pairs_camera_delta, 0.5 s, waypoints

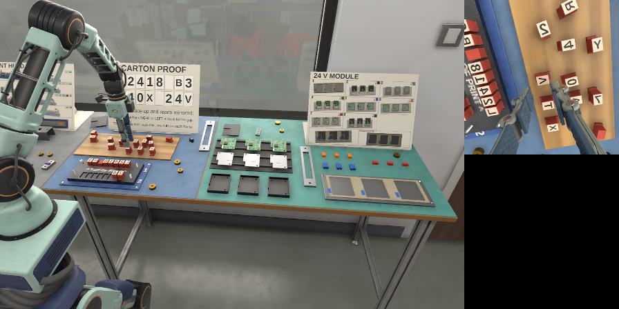R -411 -60 1244, 2 81 59, 5 -59 81, 31. Base. Camera 746, -2 -81 -59

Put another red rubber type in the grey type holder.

position x=+5 y=-30 z=+42 rotation rx=+0.5 ry=-0.9 rz=-0.5 | base forward=+0 left=+0 turn_left=+0.0
